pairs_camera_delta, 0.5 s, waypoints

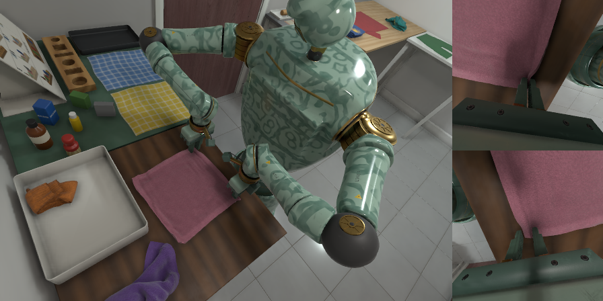R -118 -11 880, -23 59 78, -73 42 -54, 20. L 36 146 802, -26 60 76, 72 -41 57, 5. Base. Camera 716, 21 -59 -78

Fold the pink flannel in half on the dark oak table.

R: position x=-2 y=-1 z=-5 rotation rx=+0.9 ry=+0.7 rz=-0.3 grip=-20 | L: position x=-2 y=+0 z=-5 rotation rx=+0.5 ry=+0.7 rz=-0.4 grip=-5 | base forward=+0 left=+0 turn_left=+0.0
